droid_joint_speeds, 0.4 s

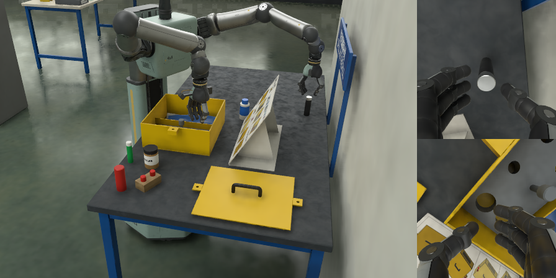R joints 131 37 -130 115 -66 24 -4, 487 -220 157, -1 -1 -100, -97 26 1, 21, tips 0 -20 145, 23 19 147, 0 18 146, -23 18 147. L joints 114 31 -140 55 -69 38 -57, 662 422 131, 1 -1 -100, 98 18 1, 40, tips 0 29 144, 23 -29 146, 0 -29 147, -23 -29 146. Torso joints 667. Base. Camera 1520 -1331 912, -58 65 -49, 75 67 1

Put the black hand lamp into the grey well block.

[0.00, 0.00, 0.00, 0.00, 0.00, 0.00, 0.00, 0.83, 0.000, 0.000, 0.000, 0.000, 0.000, 0.000, 0.000, 0.000, 0.000, 0.000, 0.000, 0.000, -0.16, 0.04, 0.21, -0.06, -0.07, -0.16, -0.06, 0.65, 0.000, 0.007, 0.002, 0.000, -0.003, 0.001, 0.000, -0.003, 0.002, 0.000, -0.002, 0.003, -0.002, 0.000, 0.000, 0.000]
